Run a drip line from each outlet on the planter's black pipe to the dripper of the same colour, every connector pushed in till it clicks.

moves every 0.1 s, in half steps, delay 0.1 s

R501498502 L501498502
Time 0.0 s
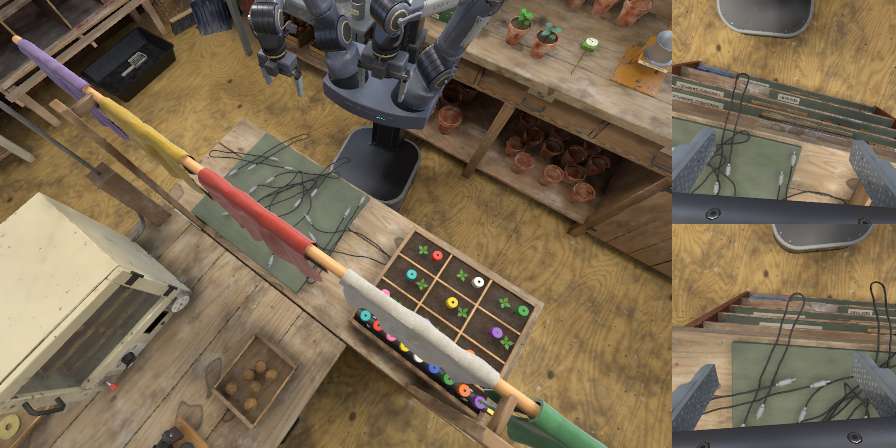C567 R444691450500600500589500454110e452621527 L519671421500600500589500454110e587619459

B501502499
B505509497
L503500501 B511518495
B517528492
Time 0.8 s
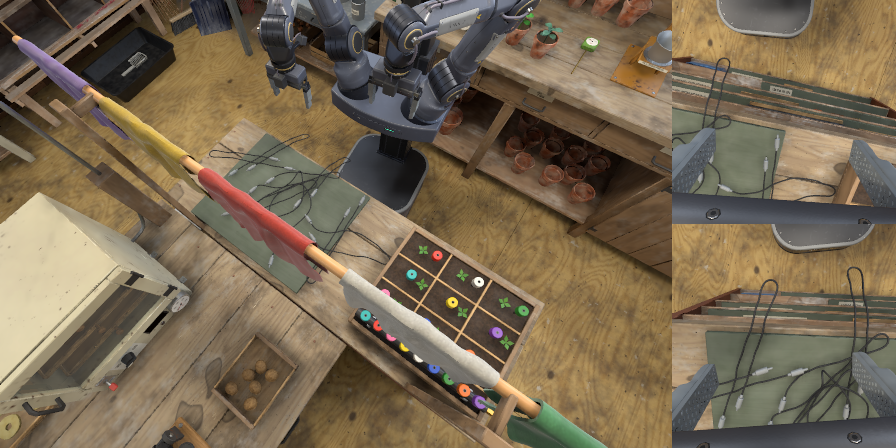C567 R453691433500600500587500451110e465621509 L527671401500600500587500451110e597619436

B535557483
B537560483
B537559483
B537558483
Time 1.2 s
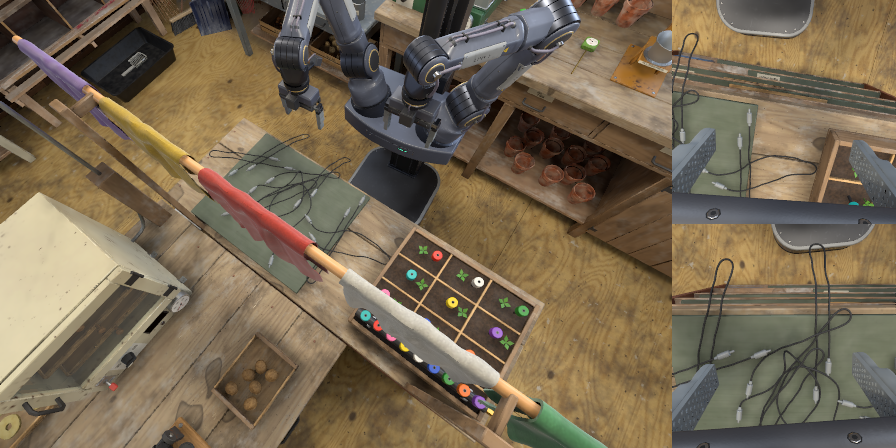C567 R463691414500600500585500447110e476621493 L535671380500600500585500447110e605619415

B535555484
B533553484
B529547486
B524539488
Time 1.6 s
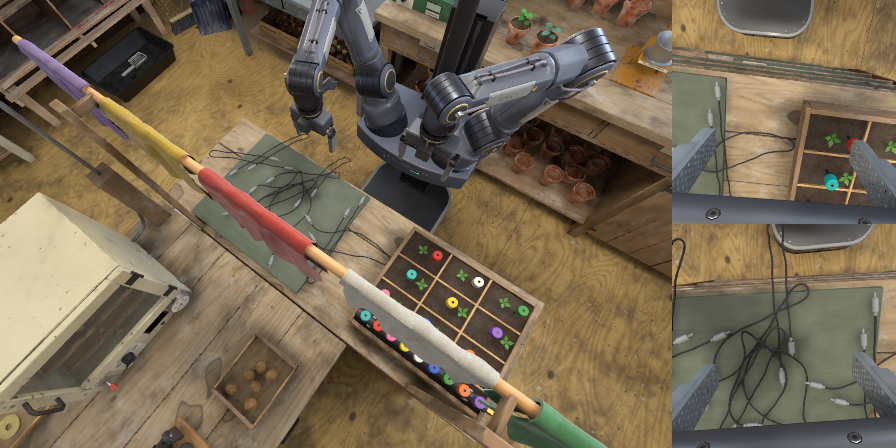C567 R473691392500600500582500443110e492621467 L544671354500600500582500443110e616619382

B519531491
L498498507 B514523493
B509515496
hold
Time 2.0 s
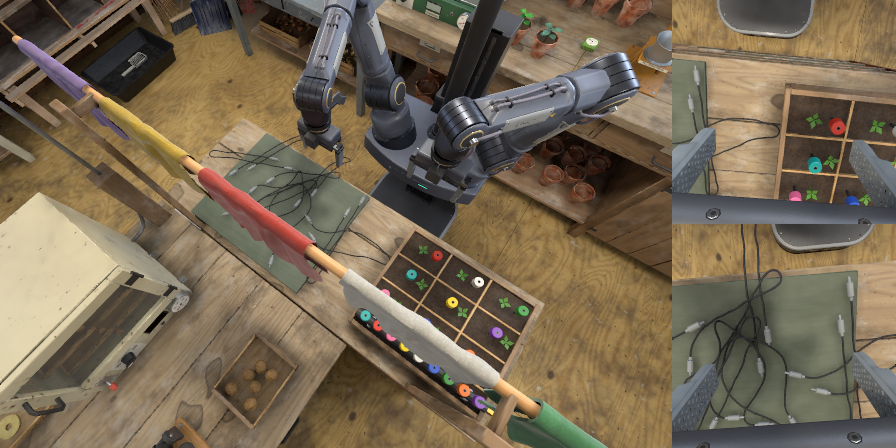C567 R477691383500600500581500441110e497621458 L547671343500600500581500441110e620619370

R499500504
hold
hold
hold
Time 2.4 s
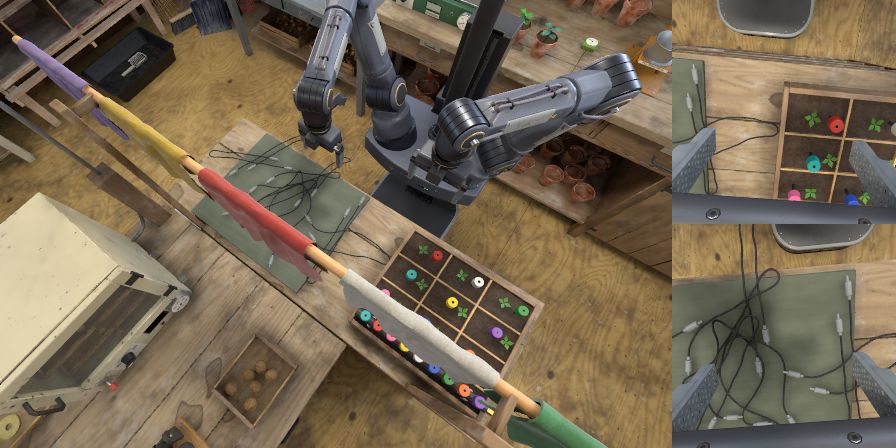C567 R476691383500600500581500441110e498621458 L546671344500600500581500441110e620619370

hold
hold
R503498501500500500460 L501498502500500500460
R503488501496500501460 L492500503500502500460
R504476499493504505460 L477504502500508500460
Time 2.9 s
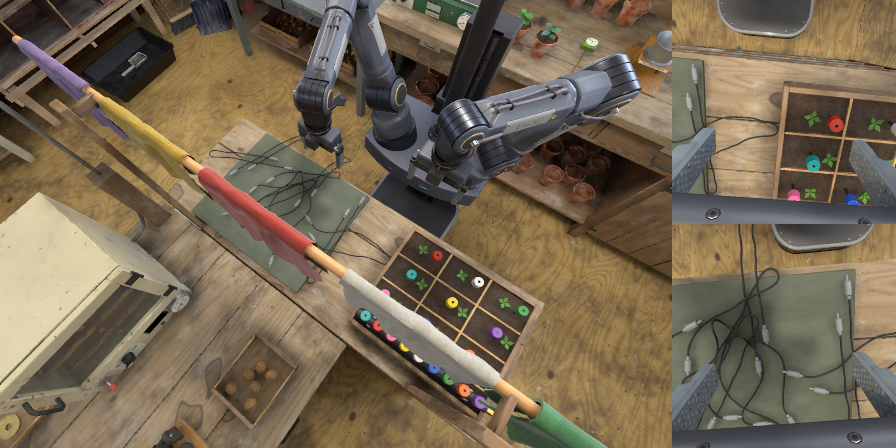C567 R476691383500600500581500441110e497621458 L546671343500600500581500441110e620619370

R507456495489522510460 L446510502500522500500
R511442494486542515460 L414518503499538503500
R513446493486558515460 L391532503501560508500
R513458495488570515460 L378542503502580512500
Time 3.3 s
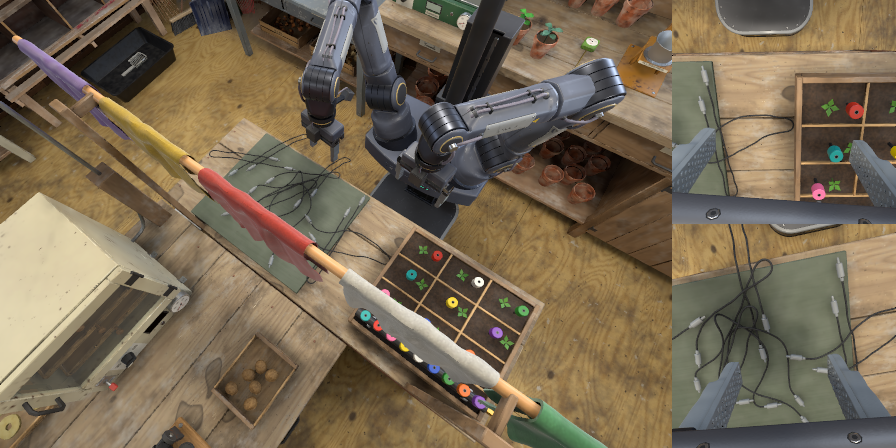C567 R478682382491599493566501425070e501621463 L532674343499600500566500425110e605620365

R510474499491574512460 L382548502504586518500
R510484499491576512471 L387552504505588521460
R511492500489578512500 L391558504507588525460
R511498500490576514500 L396560505506586530460
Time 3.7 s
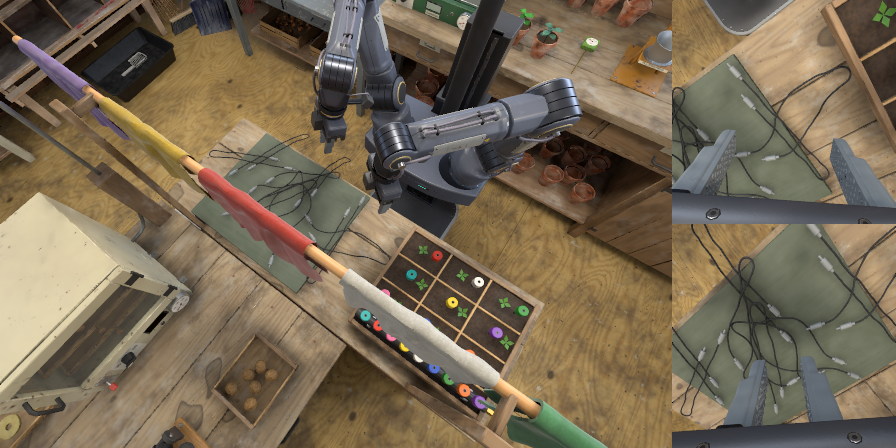C567 R480677381478597494519499402020e501620462 L507685344490599507510509401070e588625357

R509504501490578514500 L396568507508586535460
R510510499489574517500 L399570508511582538462
R511520500490572520500 L400582510513578542500
R511530502493570524500 L400592510514572546500
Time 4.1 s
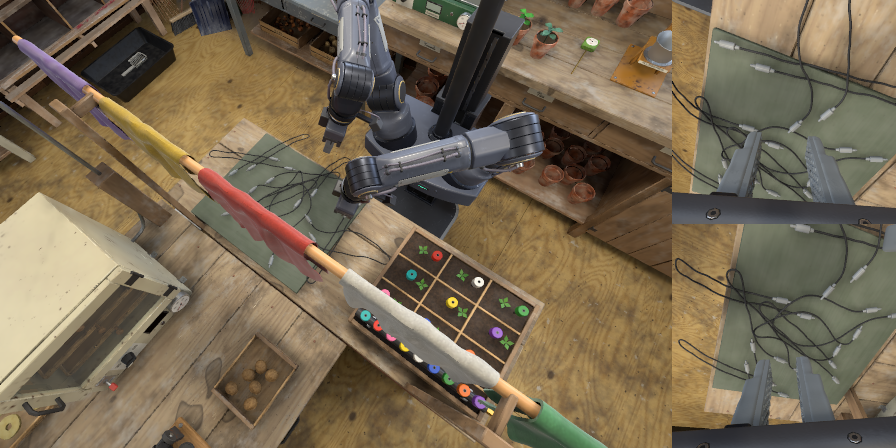C567 R481678381466594503465490407020e500620456 L485699346476594526449510415021e574638344

R511544502500558523500 L408600511518558545500
R514554504505544521500 L420608513518546540500
R511548502509524514500 L441604512516528526500
R510530503509510507500 L460592512512514515500
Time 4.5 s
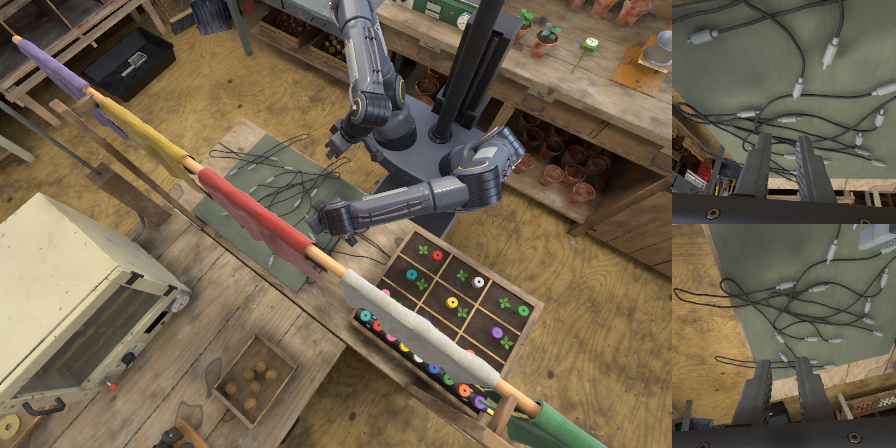C567 R483688381455587519436483425020e499621445 L467721348466580549418500442019e562660332

R506512504 L478564510506506506500
R503502503502500499500 L492536507
L499512503502498499500
R503500501
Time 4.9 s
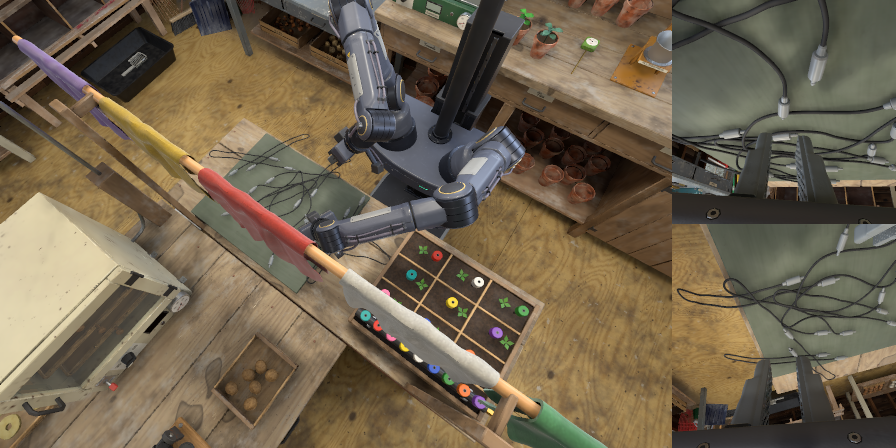C567 R484691381454586523434485426020e499621443 L462733350465577554416499446019e558668331

L502500499
hold
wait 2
R503498501 L503496501
hold
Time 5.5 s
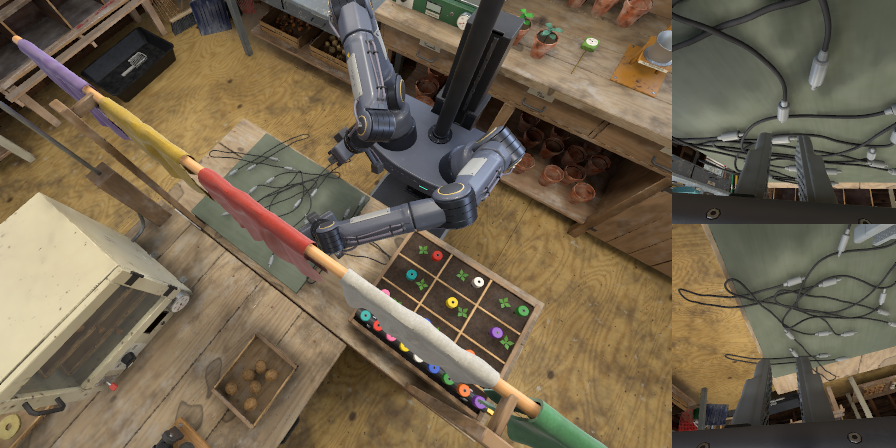C567 R484691381454586523434485426020e499621443 L462734350465576554416500445019e558668330

R504498501 L503496503
hold
R503498501
hold
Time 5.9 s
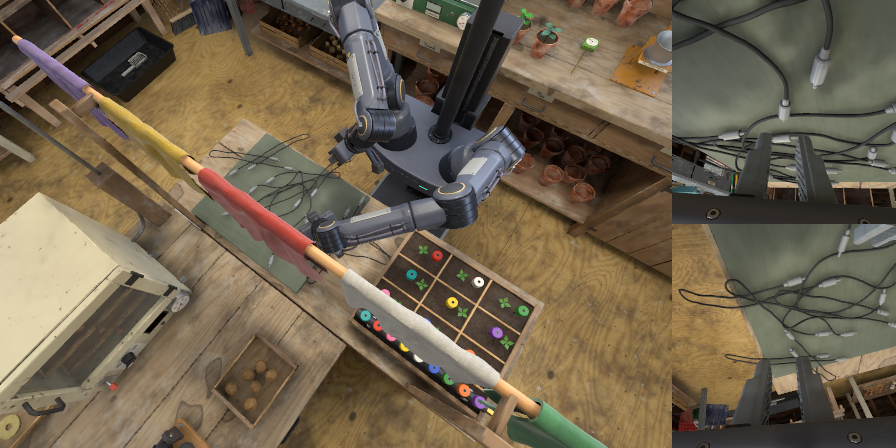C567 R484691381454586523434485426020e499621442 L463733350465576554416500445019e558668331

L498508505
L491524516
L487538524498500501500
L486540526
L490528520
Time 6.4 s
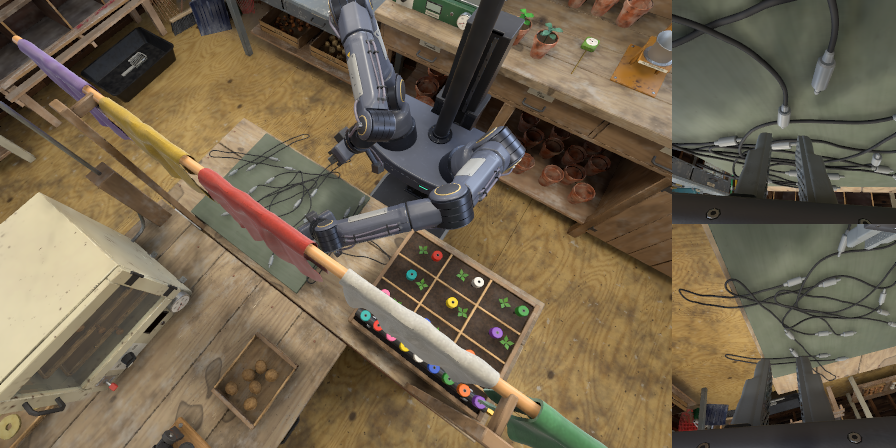C567 R484691381454586523434485426020e499621443 L461738353465577554416500445019e556670331

L496514512
hold
hold
hold
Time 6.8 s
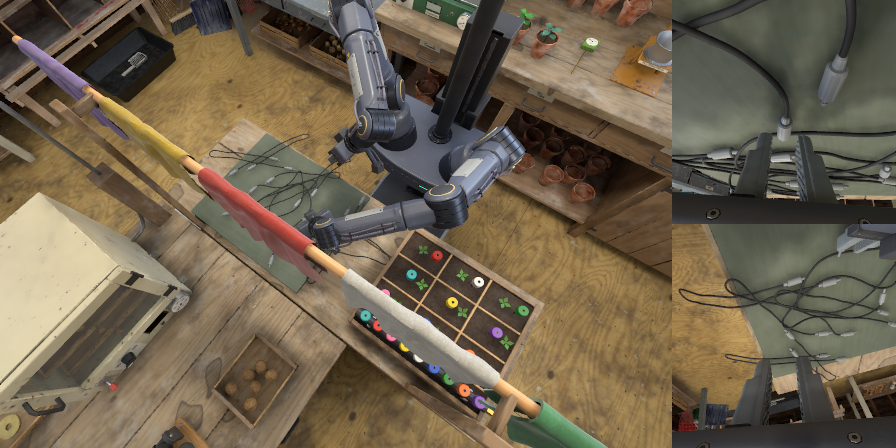C567 R484691381454586523434485426020e499621443 L459742355465577553416500445019e554672332

L502500499
L502504499
L503508501500498500500
L503508501
L503508501
